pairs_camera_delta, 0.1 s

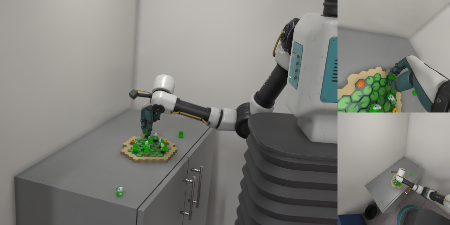R -81 68 1623, -7 95 31, -34 -31 89, 9, tips 14 32 125, 24 55 126, 6 57 125, -10 43 56, -22 42 51. Base. Camera 607, 7 -95 -31

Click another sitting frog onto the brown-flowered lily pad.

position x=+1 y=-5 z=-1 rotation rx=+0.0 ry=+0.1 rz=-0.1 grip=+8 thumb thumb_x=+0 thumb_y=-5 thumb_z=+0 index index_x=+0 index_y=+6 index_z=+0 middle middle_x=+0 middle_y=+6 middle_z=+0 ring ring_x=+0 ring_y=+0 ring_z=+0 little little_x=+1 little_y=-1 little_z=+0 | base forward=+0 left=+0 turn_left=+0.0
